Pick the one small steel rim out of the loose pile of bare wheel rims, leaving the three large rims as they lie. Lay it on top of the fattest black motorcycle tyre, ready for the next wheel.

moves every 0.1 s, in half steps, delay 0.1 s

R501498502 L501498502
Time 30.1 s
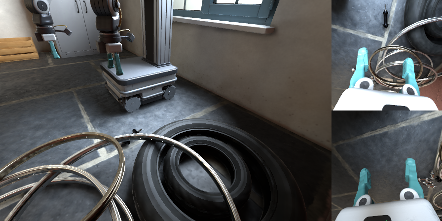C534 R369555440500600500559500420072e392447491 L456551388500600500559500419072e460424410

R501502502 L500500500
R501510502e500514500 L500510500e500514500
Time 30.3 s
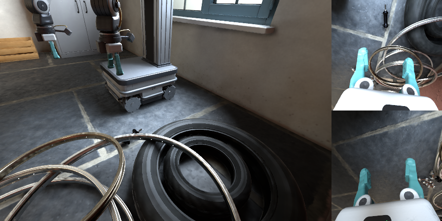C534 R369555440500600500559500420072e392447491 L456551388500600500559500420072e460424410

R499522503e499524498 L499524503e500526500
R498536501e500538500 L499536503e500540500
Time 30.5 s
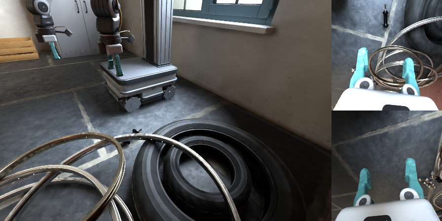C534 R369557440500600500559500420072e392449491 L456553388500600500559500420072e460425410

R500546500e501554504 L500544500e500548500
R501556502e502570511 L500554500e498558501
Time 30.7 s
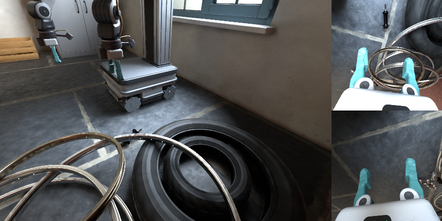C534 R369561440500600500559500420072e392452491 L456557388500600500559500420072e460429410

R500550500e503560508 L501552502e498554501
R499548503e502554503 L499548503e500550500
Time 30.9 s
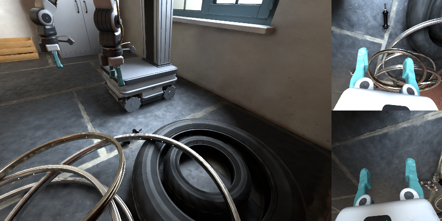C534 R369567440500600500559500420072e392459492 L456563388500600500559500420072e460435410

R500542500e500546500 L500542500e500546500
R501544502e500546500 L500542500e500546500
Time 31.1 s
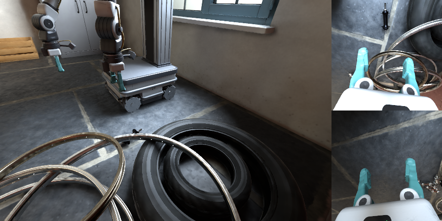C534 R369572441500600500559500420072e393465492 L456568388500600500559500419072e460440410

R500544500e501550502 L500544500e500548500
R501544502e501550502 L499544503e500548500
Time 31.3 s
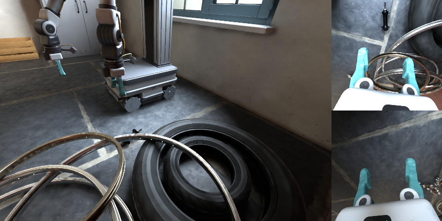C534 R369577440500600500559500420072e393469492 L456573388500600500559500420072e460444410

R501542502e501546502 L501542502e500546500
R500540500e500542500 L501540502e500544500
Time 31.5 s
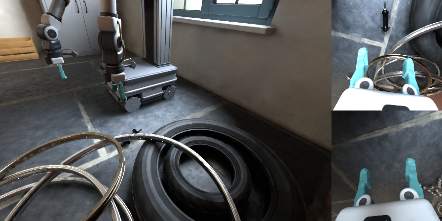C534 R369581440500600500559500420072e393474492 L456578388500600500559500420072e460449410

R498540501e499542498 L500540500e500544500
R498542501e499544498 L498542501e500544500
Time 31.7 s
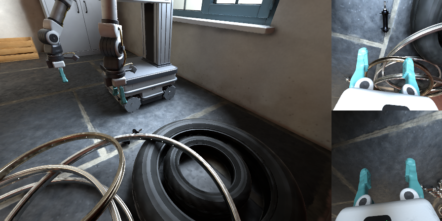C534 R369586440500600500559500420072e393479492 L456582388500600500559500420072e460454410

R501544502e500546500 L500544500e500546500
R501542502e499540498 L501540502e500544500
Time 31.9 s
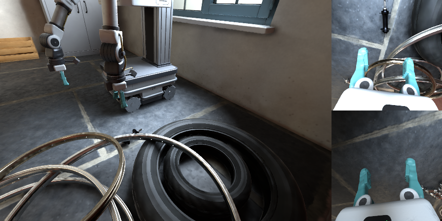C534 R369590440500600500559500420072e393483492 L455587388500600500559500420072e460458410

R501530502e497524492 L500530500e500534500
R501518502e498512494 L500518500
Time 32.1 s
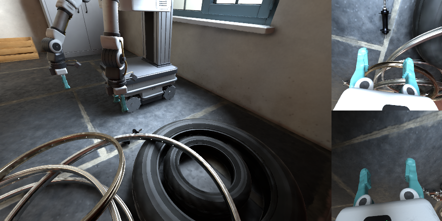C534 R369595440500600500559500420072e392487492 L456591388500600500559500420072e460463410

R500504500
hold
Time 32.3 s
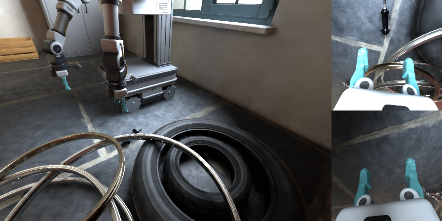C534 R369596440500600500559500420072e392488491 L456592388500600500559500420072e460465410

hold
hold
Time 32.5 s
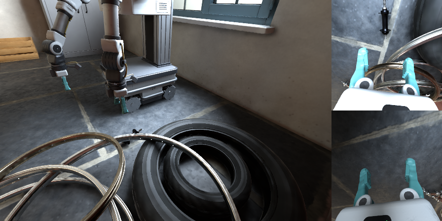C534 R369596440500600500559500420072e392489491 L456592388500600500559500420072e460465410

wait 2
R501498502
Re499494496 L499496503e500500500
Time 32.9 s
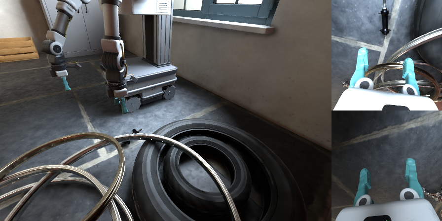C534 R369596440500600500559500420072e392489491 L456592388500600500559500420072e460465410

hold
Re499492491 Le500500500
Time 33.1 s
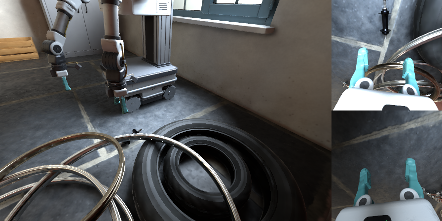C534 R369596440500600500559500420072e392488491 L456592388500600500559500420072e460465410

Re498490489 Le498502501
Re498490489 L500498500e498502501
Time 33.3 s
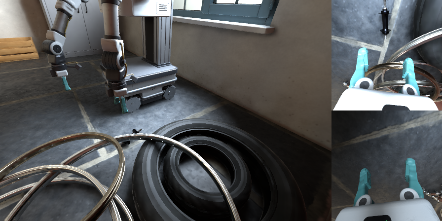C534 R369596440500600500559500420072e392487490 L456592388500600500559500420072e460465410

R500496500e496490491 Le500500500
Re497492492 Le501502502
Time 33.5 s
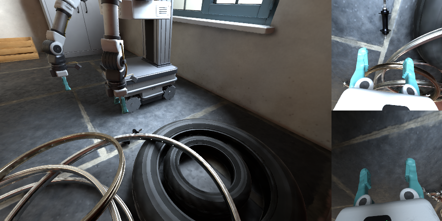C534 R369596440500600500559500420072e392486488 L456592388500600500559500419072e460465410

Re497494492 Le501502502
Re498494494 Le501502504
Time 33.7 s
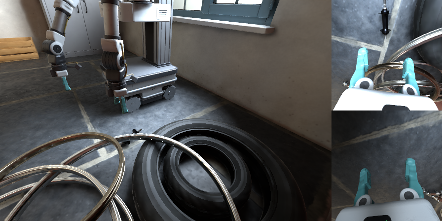C534 R369596440500600500559500420072e391485488 L456592388500600500559500420072e460465410

Re498496494 Le501502504
Re499496496 Le502502506
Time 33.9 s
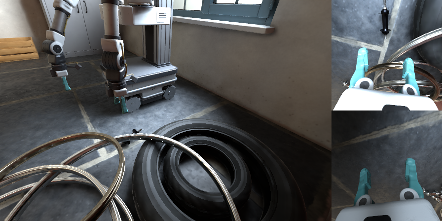C534 R369596440500600500559500420072e391484487 L456592388500600500559500420072e460465410

R500496500e499498496 Le503504508
Re501500497 Le501504509
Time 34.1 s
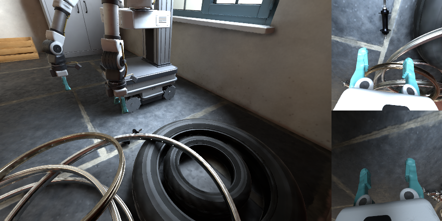C534 R369596440500600500559500420072e391484486 L456592388500600500559500420072e460465411

Re502500499 Le502504511
Re503502501 Le502506511
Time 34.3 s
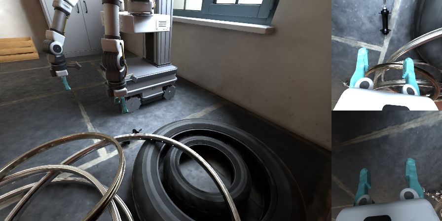C534 R369596440500600500559500420072e391484486 L456592388500600500559500419072e460466412

Re501504502 Le503506512
Re502504503 Le503506512
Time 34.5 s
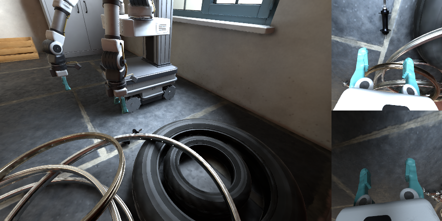C534 R369596440500600500559500420072e391484486 L455592388500600500559500419072e461466413

Re502506503 Le504506514
Re503506505 Le503508515
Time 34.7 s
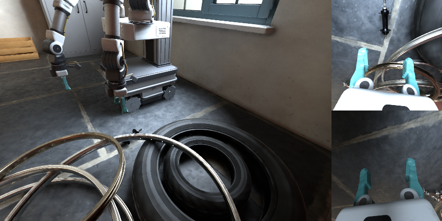C534 R369596440500600500559500420072e391484486 L455592388500600500559500420072e461466414

Re503508505 Le504508517
Re504508507 Le504508517
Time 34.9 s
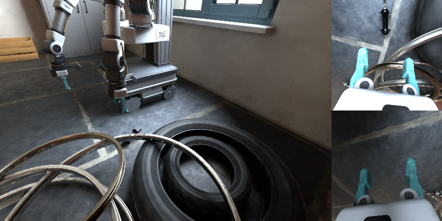C534 R369596440500600500559500420072e391484487 L456592388500600500559500419072e461467416

Re504508507 Le504510517
Re504510507 Le502510518
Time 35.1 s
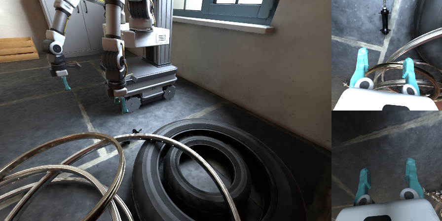C534 R369596440500600500559500420072e392485487 L456592388500600500559500420072e462468418

R501500502e503510508 Le503512519
Re504512509 Le504512521
